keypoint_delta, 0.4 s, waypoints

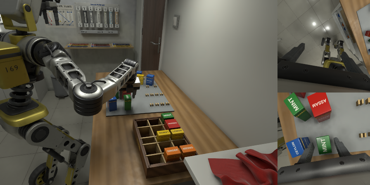R -47 423 744, -9 94 33, 97 0 25, 60. L -569 96 1117, 0 100 0, 84 0 -55, 110. Base. Camera 507, 2 47 88, 100 -4 0

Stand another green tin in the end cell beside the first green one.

R501505500538499510460499491 L500500500 B500500500
